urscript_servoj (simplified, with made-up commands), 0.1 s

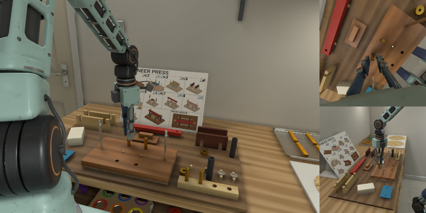R joints -30 27 -32 113 19 44 33, 480 26 102, 3 -1 -100, -71 -70 -2, 24. Torso joints 359. Base. Camera -159 -254 466, 91 23 -35, 26 -97 3
servoj([-0.5247, 0.4675, -0.5591, 1.9646, 0.3371, 0.7683, 0.5673])
rq_move(211)
set_torso([0.359])
set_base([0.000, 0.000, 0.0000])

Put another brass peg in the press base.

servoj([-0.5320, 0.4302, -0.5754, 1.9722, 0.3116, 0.7935, 0.5749])
